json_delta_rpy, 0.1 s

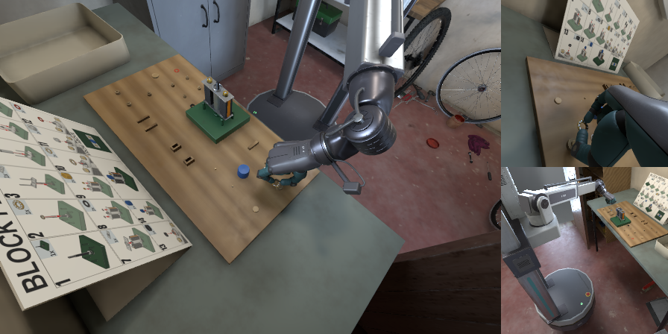R 752 204 849, 3 -3 -100, 52 -85 4, 0, tips 18 33 104, 19 61 105, 7 33 73, -8 29 67, -16 31 59. Base. Camera 1009 247 1325, -46 -21 -86, -57 81 11

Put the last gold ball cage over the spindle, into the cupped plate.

{"arm": {"position": {"x": -5.1, "y": -15.0, "z": 8.2}, "rotation": {"roll": -0.3, "pitch": 0.3, "yaw": -0.5}, "grip": 0.01}}
